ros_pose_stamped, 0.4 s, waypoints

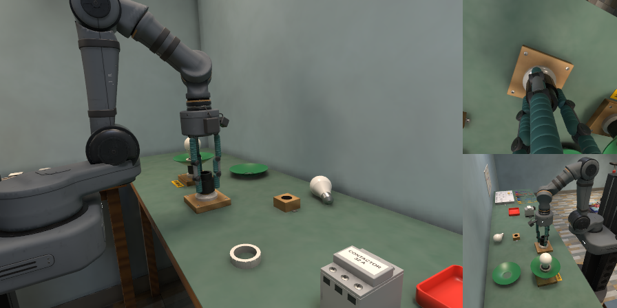R 415 53 58, 0 0 -100, -90 43 0, 45. Camera 173 -582 281, 45 87 -21, 88 -47 -6
pose: {position: {x: 0.4146, y: 0.0530, z: 0.0579}, orientation: {x: -0.532, y: 0.847, z: 0.000, w: 0.001}}
gripper: {position: 0.0452}

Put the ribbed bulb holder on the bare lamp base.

pose: {position: {x: 0.4144, y: 0.0520, z: 0.0570}, orientation: {x: -0.134, y: 0.991, z: -0.001, w: 0.001}}
gripper: {position: 0.0417}
